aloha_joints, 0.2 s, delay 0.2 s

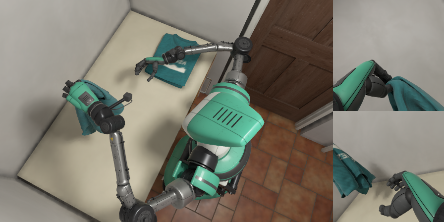R joints 71 87 -61 125 118 -18 41, 500 -160 1081, 10 91 -39, 99 -6 11, 55, tips 15 12 124, 21 81 125, 4 82 125, -12 82 122, -27 85 109. L joints 146 49 -93 95 70 -49 46, 590 136 1408, 74 -19 -65, -62 19 -76, 1, tips 16 -36 125, 22 -52 126, 4 -52 126, -13 -48 122, -28 -49 109. Torso joints 213. Base. Camera 143 349 2187, 14 -33 -93, -90 -43 2
[2.550, 0.856, -1.616, 1.657, 1.220, -0.857, 0.803, 0.01, 0.016, -0.036, 0.125, 0.022, -0.052, 0.126, 0.004, -0.052, 0.126, -0.013, -0.048, 0.122, -0.028, -0.049, 0.109, 1.245, 1.523, -1.062, 2.175, 2.058, -0.316, 0.714, 0.57, 0.015, 0.012, 0.124, 0.021, 0.081, 0.125, 0.004, 0.082, 0.125, -0.012, 0.082, 0.122, -0.027, 0.085, 0.109, 0.213, 0.000, 0.000, 0.000]

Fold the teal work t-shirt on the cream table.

[2.532, 0.814, -1.616, 1.616, 1.201, -0.844, 0.814, 0.00, 0.020, -0.078, 0.104, 0.019, -0.027, 0.114, 0.005, -0.040, 0.120, -0.013, -0.048, 0.122, -0.028, -0.049, 0.109, 1.259, 1.505, -1.112, 2.247, 1.408, -0.161, 1.542, 0.57, 0.015, 0.012, 0.124, 0.021, 0.082, 0.125, 0.004, 0.082, 0.125, -0.012, 0.082, 0.122, -0.028, 0.084, 0.109, 0.213, 0.000, 0.000, 0.000]
